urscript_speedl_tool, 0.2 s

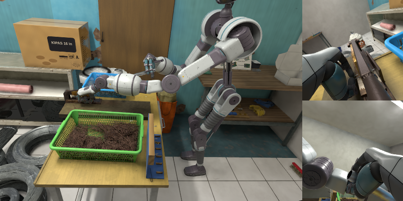R 43 522 1190, 15 48 -87, -34 -80 -50, 25, tips 21 35 153, 30 80 154, 6 81 154. L -418 769 1148, -15 98 11, 99 13 11, 0, tips 24 -44 133, 28 -68 135, 9 -54 81. Base. Camera 816, 4 53 85, 100 -8 0

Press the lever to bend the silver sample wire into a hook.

speedl(in_tool([0.000, 0.000, 0.000, 0.00, 0.00, 0.00]), a=5) # right
rq_move(233) # right
set_thumb([-0.001, 0.000, 0.005]) # right
set_index([0.000, 0.000, 0.000]) # right
set_middle([0.000, 0.000, 0.000]) # right
speedl(in_tool([0.002, -0.002, 0.001, 0.00, 0.00, 0.11]), a=5) # left
rq_move(255) # left
set_thumb([0.000, 0.000, 0.000]) # left
set_index([0.000, 0.000, 0.000]) # left
set_middle([0.000, 0.000, 0.000]) # left
set_base([0.000, 0.000, 0.00])
